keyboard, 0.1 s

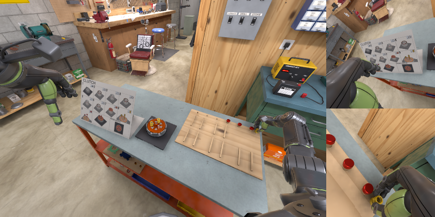R 597 616 483, 1 100 -1, 14 1 99, 13, tips 15 32 124, 24 57 125, 6 62 125, -10 40 66, -21 39 60. L -278 230 265, 0 100 0, 22 0 -97, 96, tips 15 12 123, 21 -106 124, 4 -106 125, -13 -107 122, -28 -104 102. Base. Camera 656, 0 67 74, 100 0 0

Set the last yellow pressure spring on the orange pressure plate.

R> x13 thumb 0 4 -1 index -1 -1 0 middle 0 -1 0 ring 0 0 -3 little 1 0 -2
